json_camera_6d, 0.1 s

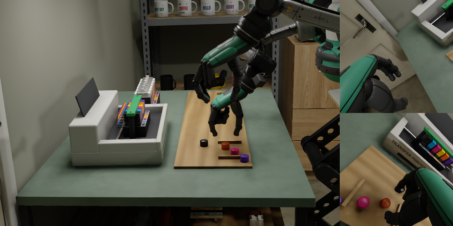R 160 54 1394, 5 95 30, -100 3 6, 29, tips 15 16 125, 15 76 125, 7 43 74, -10 40 66, -21 39 60. L 110 -38 1067, 5 96 29, 99 -2 -10, 43, tips 15 -18 125, 24 -76 125, 6 -76 125, -10 -40 66, -21 -39 59. Base. Camera 528, -4 -96 -29
{"right": {"position": [0.160, 0.054, 1.394], "rotation": [-0.048, 0.299, -0.953, -0.998, 0.029, 0.059], "gripper": 0.029, "thumb": [0.015, 0.016, 0.125], "index": [0.015, 0.076, 0.125], "middle": [0.007, 0.043, 0.074], "ring": [-0.010, 0.040, 0.066], "little": [-0.021, 0.039, 0.060]}, "left": {"position": [0.110, -0.038, 1.067], "rotation": [0.092, -0.294, 0.951, 0.995, -0.018, -0.101], "gripper": 0.043, "thumb": [0.015, -0.018, 0.125], "index": [0.024, -0.076, 0.125], "middle": [0.006, -0.076, 0.125], "ring": [-0.010, -0.040, 0.066], "little": [-0.021, -0.039, 0.059]}, "base": [0.000, 0.000, 0.000]}

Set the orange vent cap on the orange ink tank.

{"right": {"position": [0.160, 0.055, 1.394], "rotation": [-0.048, 0.299, -0.953, -0.998, 0.029, 0.059], "gripper": 0.026, "thumb": [0.015, 0.017, 0.125], "index": [0.015, 0.073, 0.125], "middle": [0.007, 0.044, 0.073], "ring": [-0.010, 0.040, 0.066], "little": [-0.021, 0.039, 0.060]}, "left": {"position": [0.110, -0.039, 1.067], "rotation": [0.092, -0.293, 0.952, 0.995, -0.018, -0.101], "gripper": 0.043, "thumb": [0.015, -0.018, 0.125], "index": [0.023, -0.075, 0.125], "middle": [0.006, -0.076, 0.125], "ring": [-0.010, -0.040, 0.066], "little": [-0.021, -0.039, 0.059]}, "base": [0.000, 0.000, 0.000]}
